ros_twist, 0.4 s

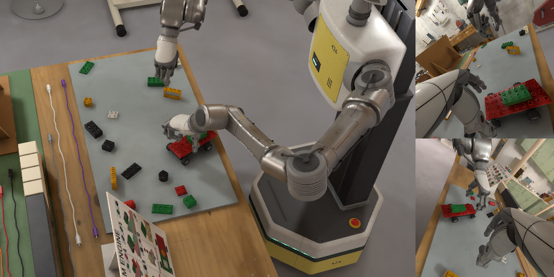R 613 -155 162, 0 0 -100, 50 87 0, 12, tips 16 31 123, 18 71 124, 7 47 80, -11 43 71. L 625 62 92, 0 -2 -100, -61 79 -1, 85, tips 10 0 134, 25 -101 135, 7 -101 135, -11 -44 71. Base. Camera 951 1218 1518, -22 -61 -76, -96 29 4

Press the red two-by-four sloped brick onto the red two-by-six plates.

right_twist: {linear: {x: 0.000, y: 0.000, z: 0.000}, angular: {x: 0.00, y: 0.00, z: 0.00}}
right_gripper: {position: 0.012}
right_thumb: {thumb_x: 0.000, thumb_y: 0.000, thumb_z: 0.000}
right_index: {index_x: 0.000, index_y: 0.000, index_z: 0.000}
right_middle: {middle_x: 0.000, middle_y: 0.000, middle_z: 0.000}
right_ring: {ring_x: 0.000, ring_y: 0.000, ring_z: 0.000}
left_twist: {linear: {x: 0.231, y: 0.150, z: -0.032}, angular: {x: 0.02, y: 0.01, z: 1.19}}
left_gripper: {position: 0.078}
left_thumb: {thumb_x: -0.001, thumb_y: -0.007, thumb_z: 0.000}
left_index: {index_x: 0.000, index_y: 0.004, index_z: 0.000}
left_middle: {middle_x: 0.000, middle_y: 0.004, middle_z: 0.000}
left_ring: {ring_x: 0.002, ring_y: 0.000, ring_z: -0.001}
cmd_vel: {linear: {x: 0.000, y: 0.000}, angular: {z: 0.000}}
